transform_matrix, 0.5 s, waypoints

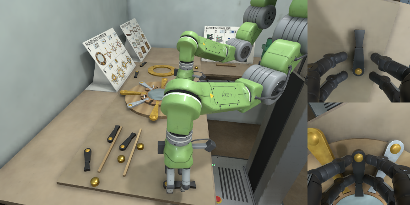R 394 49 865, 0 0 -100, 39 92 0, 17, tips 18 -16 146, 18 17 146, -18 13 145, -18 -14 145. L 398 484 854, 0 0 -100, -17 98 0, 37, tips 18 26 146, 18 -26 147, -18 -26 147, -18 26 147. Base. Camera 398 822 1304, 15 -84 -52, -98 -17 0
right matrix: -0.923 0.385 -0.004 0.394 0.385 0.923 0.000 0.049 0.004 -0.001 -1.000 0.865; gripper: 0.017; thumb: 0.018 -0.016 0.146; index: 0.018 0.017 0.146; middle: -0.018 0.013 0.145; ring: -0.018 -0.014 0.145
left matrix: -0.985 -0.173 -0.001 0.398 -0.173 0.985 -0.003 0.484 0.002 -0.003 -1.000 0.854; gripper: 0.037; thumb: 0.018 0.026 0.146; index: 0.018 -0.026 0.147; middle: -0.018 -0.026 0.147; ring: -0.018 0.026 0.147
base: 0.000 0.000 0.000

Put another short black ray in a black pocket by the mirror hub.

right matrix: -0.927 0.374 -0.005 0.394 0.374 0.927 0.000 0.047 0.004 -0.002 -1.000 0.863; gripper: 0.003; thumb: 0.018 0.001 0.139; index: 0.018 -0.009 0.134; middle: -0.018 -0.006 0.137; ring: -0.018 0.005 0.137
left matrix: -0.985 -0.173 -0.001 0.398 -0.173 0.985 -0.003 0.484 0.002 -0.003 -1.000 0.853; gripper: 0.032; thumb: 0.018 0.024 0.146; index: 0.018 -0.022 0.146; middle: -0.018 -0.022 0.146; ring: -0.018 0.023 0.146
